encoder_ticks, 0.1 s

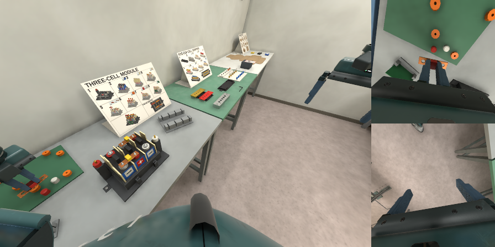R joints 121 63 -101 89 -76 107 -108, 451 -387 297, -1 -1 -100, 71 70 -1, 110. L joints 109 118 -107 121 -98 94 79, 232 512 100, 0 1 -100, 97 -26 0, 15. Torso joints 410. Base. Camera 113 8 496, 75 8 -66, 10 -99 0
3422,2764,902,3058,1178,3271,820,110,3289,3389,829,3423,932,3120,2945,15,410,0,0,2048

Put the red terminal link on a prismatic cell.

3419,2766,901,3061,1177,3267,820,110,3319,3303,827,3476,975,3146,3037,0,412,0,0,2048
